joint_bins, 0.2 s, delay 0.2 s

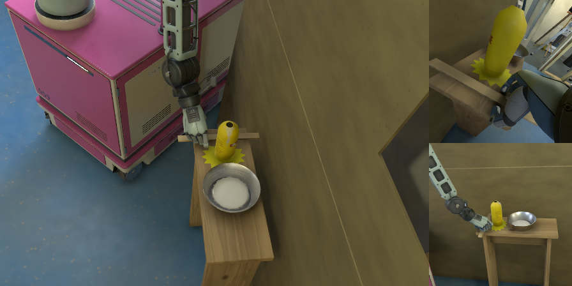R joints -103 50 -19 117 6 -22 49, 308 574 540, -23 22 -95, 70 71 -1, 21, tips 14 15 91, 14 62 91, 5 37 62, -8 34 56, -18 33 50. Camera 939 993 1496, -52 -32 -79, -62 78 9

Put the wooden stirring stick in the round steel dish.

128 128 128 128 128 128 128 45 128 130 128 128 126 128 128 128 128 128 128 128 128 128 128
